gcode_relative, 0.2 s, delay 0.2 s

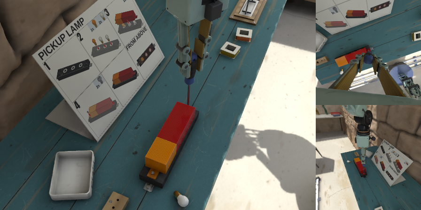R 828 402 211, 0 0 -100, -48 -88 0, 30. Camera 623 1045 801, 28 -60 -75, -90 -43 0

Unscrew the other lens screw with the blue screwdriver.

G91 G1 X0.1 Y0.0 Z0.0 A0.0 B0.1 C-17.3 S0.0
